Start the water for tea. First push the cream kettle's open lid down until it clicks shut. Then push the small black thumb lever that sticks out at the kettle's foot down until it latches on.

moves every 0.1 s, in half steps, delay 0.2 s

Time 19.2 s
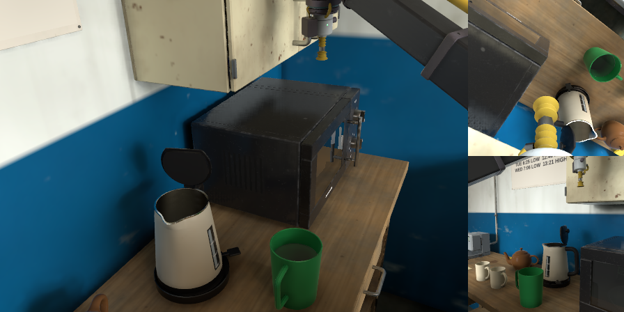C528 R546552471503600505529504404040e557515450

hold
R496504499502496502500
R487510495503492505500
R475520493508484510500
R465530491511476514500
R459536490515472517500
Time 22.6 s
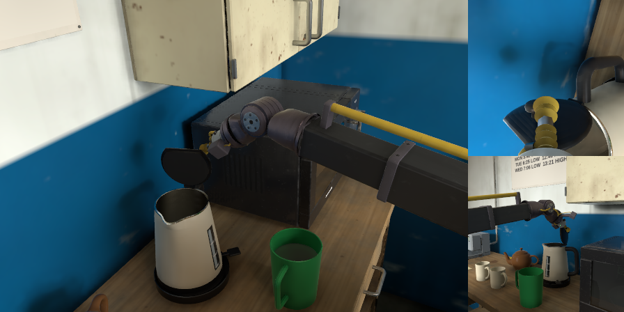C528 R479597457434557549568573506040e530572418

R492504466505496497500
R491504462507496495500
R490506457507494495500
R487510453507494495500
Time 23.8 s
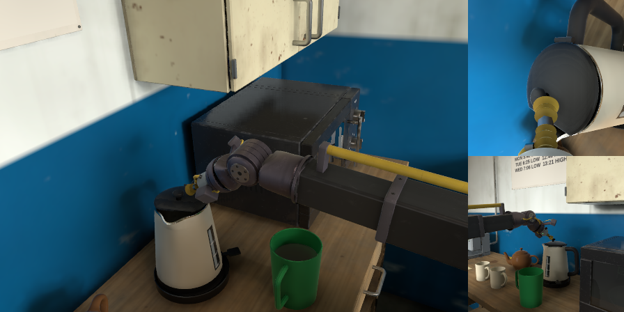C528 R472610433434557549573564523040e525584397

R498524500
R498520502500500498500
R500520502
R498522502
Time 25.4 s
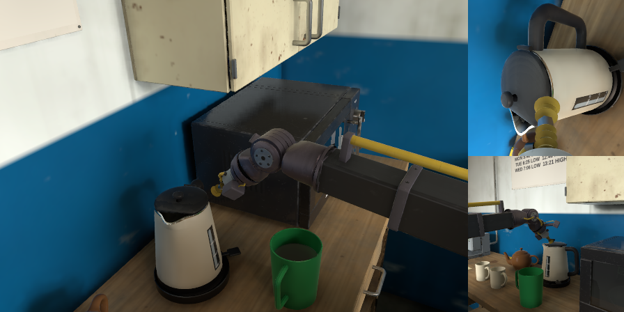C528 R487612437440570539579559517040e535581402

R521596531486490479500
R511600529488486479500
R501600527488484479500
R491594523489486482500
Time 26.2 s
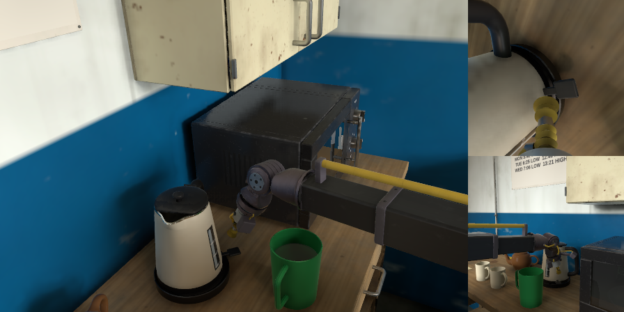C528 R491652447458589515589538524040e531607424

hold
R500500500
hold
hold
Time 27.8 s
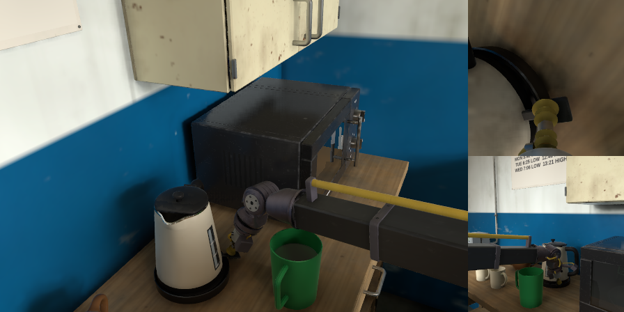C528 R490664448458590514590538524040e529617425

hold
R502494500
R506478501500500502500
R518456503499502504500
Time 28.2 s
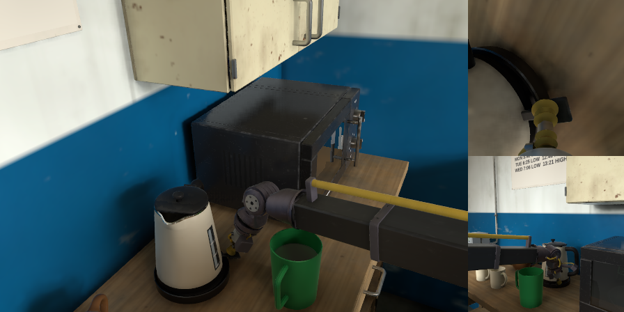C528 R491663448459590514590538524040e529617425

R535436507498506508500
R544420507500508512500
R544414503501508516500
R538408495502506519500
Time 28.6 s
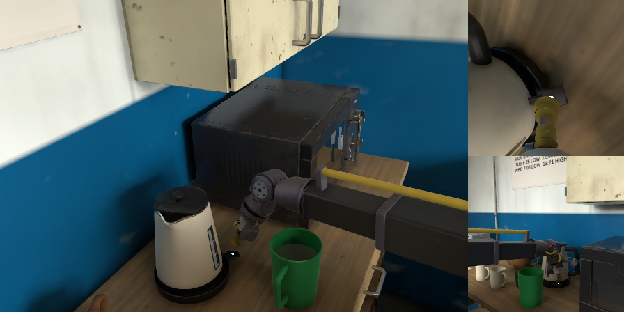C528 R496652449454588515588542520040e537607425

R531404488504506521500
R531404486504506523500
R536408485502506523500
R539412487502506523500
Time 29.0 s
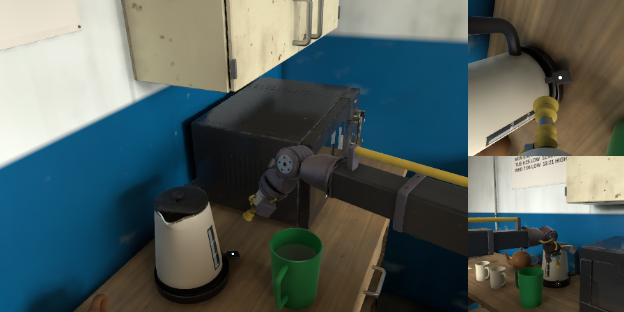C528 R503632447443580519582554517040e549594420

R535416487502506521500
R527430489503504517500
R518450491502504513500
R509470494500502508500
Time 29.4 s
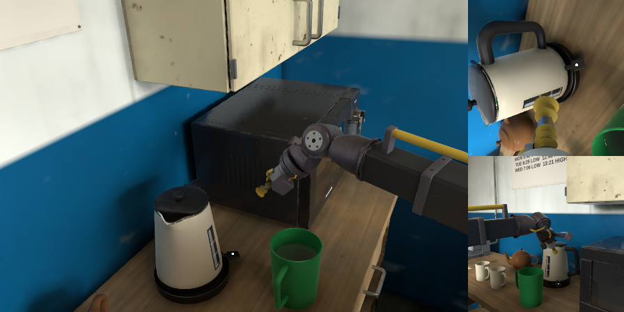C528 R511615444433571522574565515040e560583415

R505488497
hold
hold
hold
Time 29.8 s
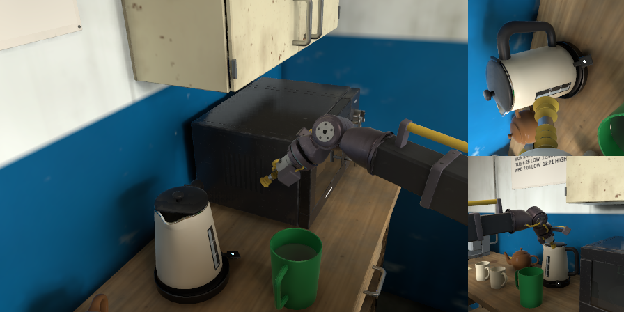C528 R512612443431568523572568515040e563581414

hold
hold
hold
hold
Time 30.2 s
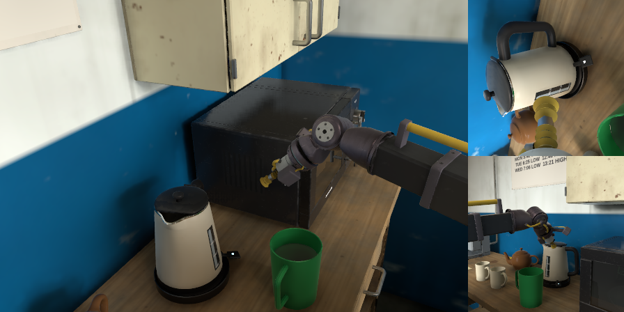C528 R512612443431568523572568515040e563581414

hold
hold
hold
hold
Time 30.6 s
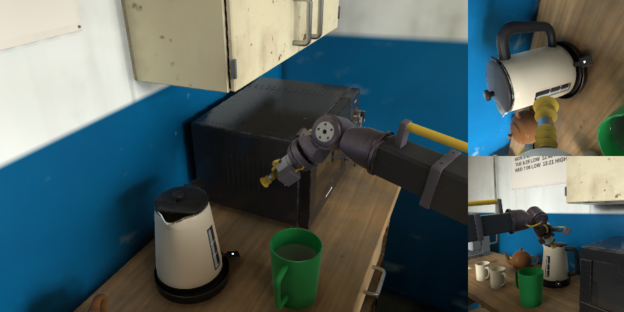C528 R512612443431568523572568515040e562581414

hold
hold
hold
hold
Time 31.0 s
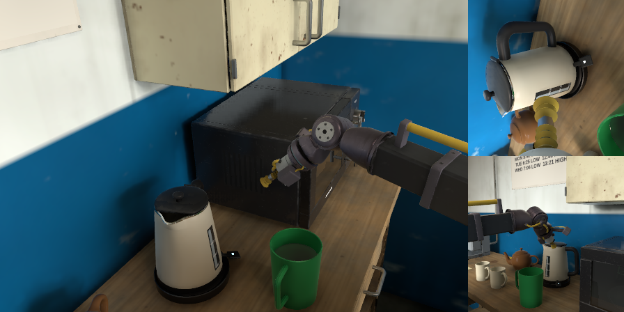C528 R512612443431568523572568515040e562581414

hold
hold
hold
hold
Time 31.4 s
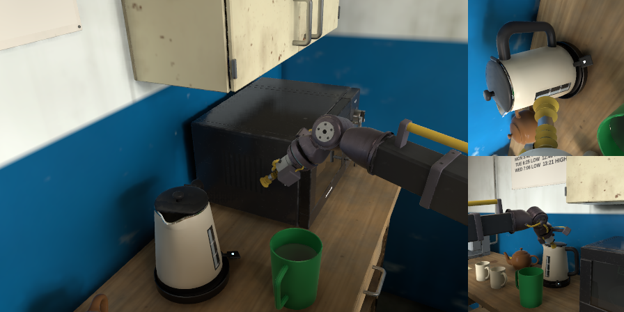C528 R512612443431568523572568515040e562581414

done
